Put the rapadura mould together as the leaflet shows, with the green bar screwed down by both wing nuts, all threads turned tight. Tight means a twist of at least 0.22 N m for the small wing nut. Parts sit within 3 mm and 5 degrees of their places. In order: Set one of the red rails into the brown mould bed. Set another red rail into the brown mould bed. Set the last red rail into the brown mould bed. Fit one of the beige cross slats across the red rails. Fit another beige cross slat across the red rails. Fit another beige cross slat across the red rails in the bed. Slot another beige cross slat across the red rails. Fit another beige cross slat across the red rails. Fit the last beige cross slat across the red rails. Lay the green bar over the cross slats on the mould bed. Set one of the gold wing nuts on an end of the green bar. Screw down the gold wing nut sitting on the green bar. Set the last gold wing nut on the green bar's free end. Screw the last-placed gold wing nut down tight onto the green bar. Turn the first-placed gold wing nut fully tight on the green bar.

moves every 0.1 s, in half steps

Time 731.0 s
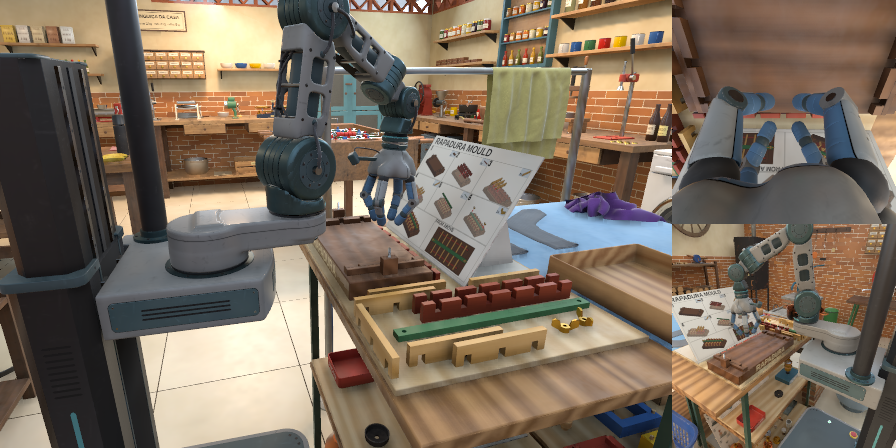C518 R531571483490599495547509588045t500468658i531500658m500531658r469500658e493467446

R530550467495498525500t500497500
R521534476497498517500
R508516489
hold
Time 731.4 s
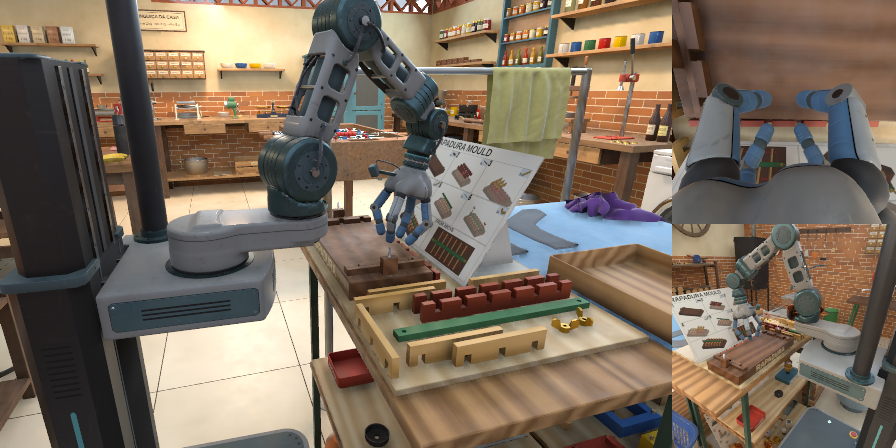C518 R535579478477597493545517588051t500465658i535500657m500535658r466500658e505471450

hold
hold
R500506500
R500512500
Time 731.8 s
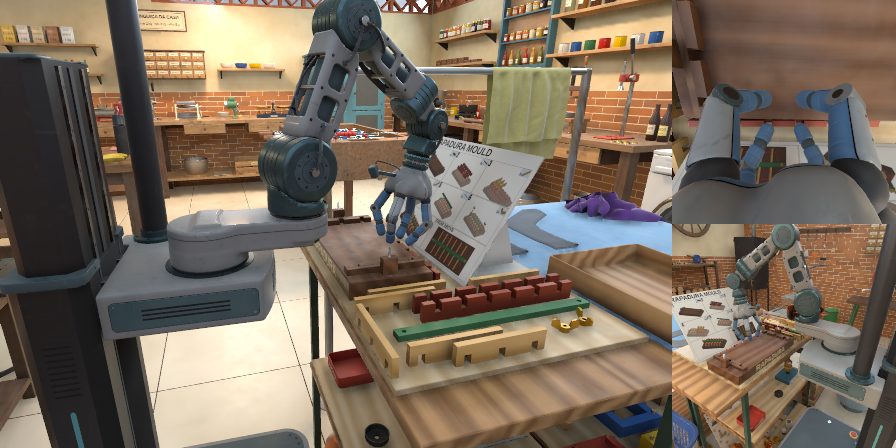C518 R535580478477597493545517588051t500465658i535500657m500535658r466500658e505471450

R500514500
R500514500
R500510500
R501506502
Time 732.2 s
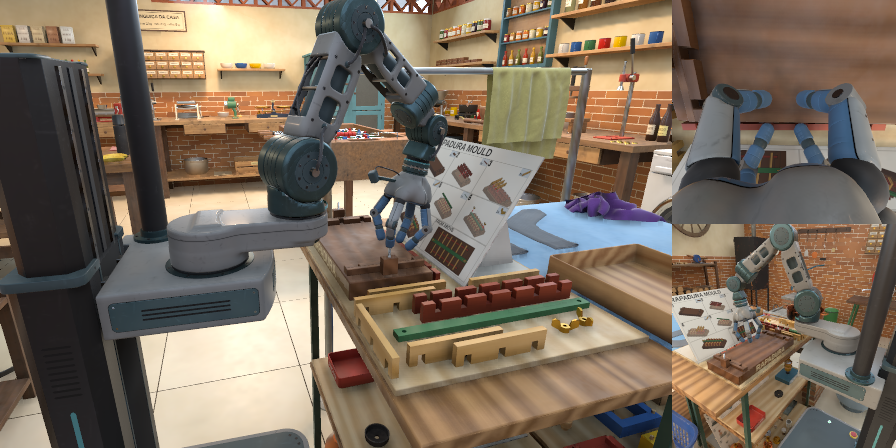C518 R535583478477597493545517588051t500465658i535500657m500535658r466500658e506472451

R501502511
R500500522
R498502532r499500500
R498502537
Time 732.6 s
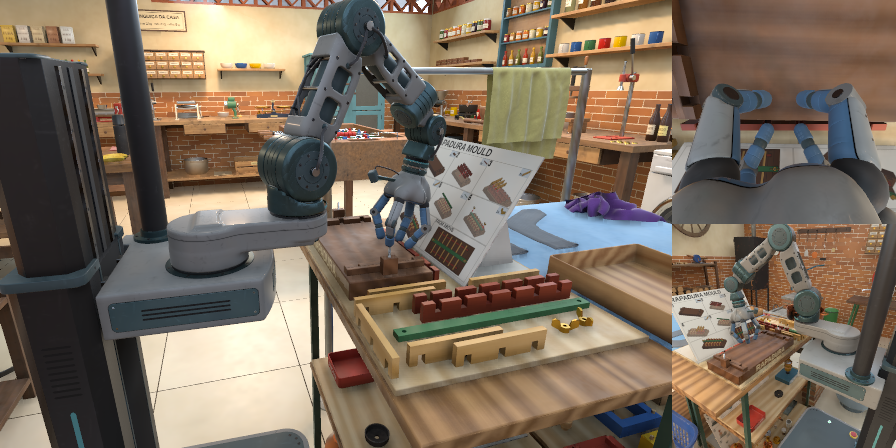C518 R535583482477597493545517588050t500465658i535500657m500534658r466500658e507473453

R500500536
R500500531
R501500520
hold
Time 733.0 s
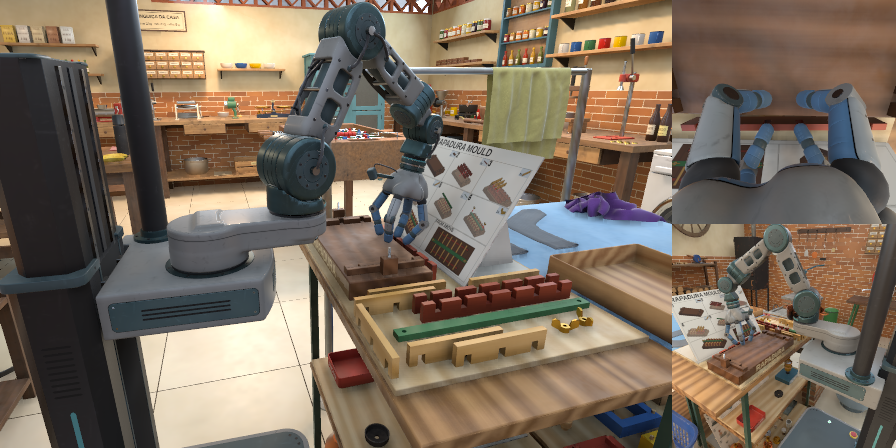C518 R535583489477597493545517588050t500465658i535500657m500534658r465500658e508474457

R500500500
hold
hold
R500500509
